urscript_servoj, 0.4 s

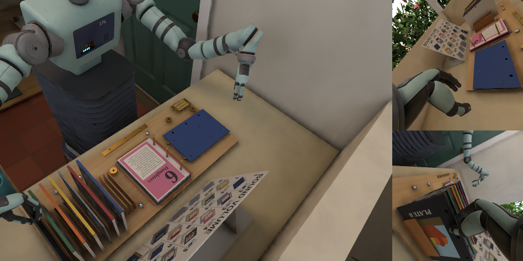R joints 38 76 6 53 157 -125 -62, 499 -553 163, 39 11 -91, 8 99 15, 0, tips 12 32 105, 18 45 106, 3 46 106. L joints 76 13 22 66 81 -137 4, 660 175 167, 0 0 -100, -53 85 0, 39, tips 12 -14 104, 18 -65 105, 4 -65 106. Torso joints 180. Base. Camera 909 -555 858, -29 55 -78, 81 58 10
servoj([0.6711, 1.3334, 0.1064, 0.9328, 2.7321, -2.1806, -1.0782]) # right
rq_move(254) # right
set_thumb([0.012, 0.032, 0.105]) # right
set_index([0.018, 0.045, 0.106]) # right
set_middle([0.003, 0.046, 0.106]) # right
servoj([1.3212, 0.2352, 0.3795, 1.1486, 1.4121, -2.3900, 0.0735]) # left
rq_move(131) # left
set_thumb([0.012, -0.014, 0.104]) # left
set_index([0.018, -0.065, 0.105]) # left
set_middle([0.004, -0.065, 0.106]) # left
set_torso([0.180])
set_base([0.000, 0.000, 0.0000])

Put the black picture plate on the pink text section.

servoj([0.8540, 1.4628, -0.0106, 0.9515, 2.7895, -2.2554, -0.9032]) # right
rq_move(255) # right
set_thumb([0.021, 0.075, 0.072]) # right
set_index([0.015, 0.015, 0.084]) # right
set_middle([0.004, 0.029, 0.095]) # right
servoj([1.3210, 0.2354, 0.3796, 1.1479, 1.4116, -2.3890, 0.0723]) # left
set_thumb([0.012, -0.013, 0.104]) # left
set_index([0.018, -0.066, 0.105]) # left
set_middle([0.004, -0.066, 0.106]) # left
